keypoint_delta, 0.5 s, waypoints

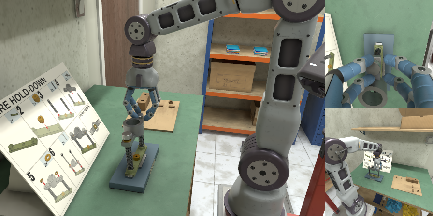R -48 377 777, 0 100 0, 99 0 -14, 15, tips 19 -15 146, 18 16 147, -18 15 147, -18 -16 146. Base. Camera 533, 1 42 91, 100 -3 0

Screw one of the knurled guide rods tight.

R500491501495499488504499511t500497501i500498500m500499500r500498500 B500500500
